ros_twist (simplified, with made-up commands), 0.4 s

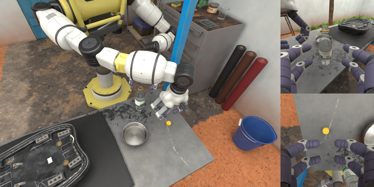R 920 -96 96, -12 3 -99, -28 -96 0, 44, tips 29 -35 211, 29 34 210, -29 35 211, -29 -34 210. L 690 -98 136, 52 -79 -33, -84 -55 -1, 110, tips 29 67 234, 29 -68 234, -29 -68 234, -29 67 234. Camera 1187 -604 868, -47 47 -75, 67 74 4

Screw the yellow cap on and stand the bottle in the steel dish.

right_twist: {linear: {x: 0.026, y: 0.008, z: -0.055}, angular: {x: -0.09, y: -0.20, z: -0.11}}
right_gripper: {position: 0.044}
right_thumb: {thumb_x: 0.000, thumb_y: 0.000, thumb_z: 0.000}
right_index: {index_x: 0.000, index_y: 0.000, index_z: 0.000}
right_middle: {middle_x: 0.000, middle_y: 0.000, middle_z: 0.000}
right_ring: {ring_x: 0.000, ring_y: 0.000, ring_z: 0.000}
left_twist: {linear: {x: 0.006, y: 0.011, z: -0.035}, angular: {x: -0.03, y: -0.02, z: 0.03}}
left_gripper: {position: 0.110}
left_thumb: {thumb_x: 0.000, thumb_y: 0.000, thumb_z: 0.000}
left_index: {index_x: 0.000, index_y: 0.000, index_z: 0.000}
left_middle: {middle_x: 0.000, middle_y: 0.000, middle_z: 0.000}
left_ring: {ring_x: 0.000, ring_y: 0.000, ring_z: 0.000}
